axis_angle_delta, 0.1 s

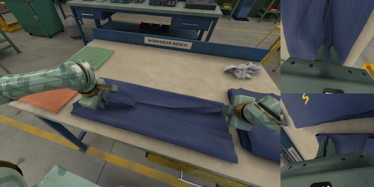R 546 -233 855, 57 2 -82, -82 -2 -57, 10. L 413 279 861, 23 2 -97, -97 -3 -23, 18. Base. Head 19 49. Camera 184 25 1269, 62 21 -75, 32 -95 0

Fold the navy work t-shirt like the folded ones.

right position: -0.2 -0.1 0.1; rotation: -0.29 0.95 0.06 0.8; gripper: 1.5
left position: -0.1 0.0 0.0; rotation: -0.38 0.92 0.03 0.8; gripper: 2.3
base: 0.0 0.0 0.0
